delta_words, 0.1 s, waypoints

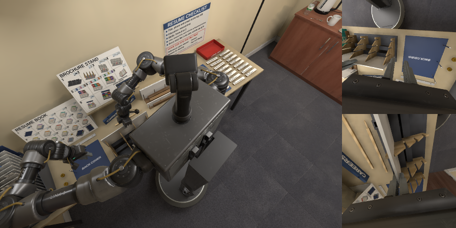R -346 989 460, -20 97 -15, 61 0 -79, 5. L -507 905 233, 22 97 14, -86 26 -44, 22. Base. Camera 1184, -3 87 49, 100 3 0

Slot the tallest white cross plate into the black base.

R down 26 tipnear 1 close 5 L right 1 near 1 B500500500
